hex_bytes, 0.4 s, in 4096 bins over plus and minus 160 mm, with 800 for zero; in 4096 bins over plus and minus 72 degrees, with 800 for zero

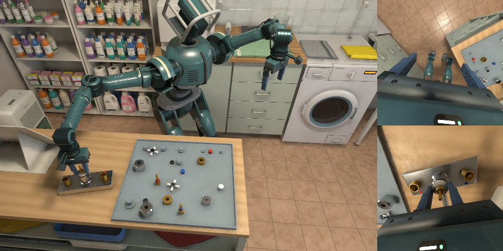R -475 877 679, 0 100 0, -99 0 -14, 37. L 360 645 984, 0 100 0, -75 0 -66, 110. Base. Camera 1837, -1 68 74, 100 2 0

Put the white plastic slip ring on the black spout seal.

800800800800800800864800800800800800800000800800800
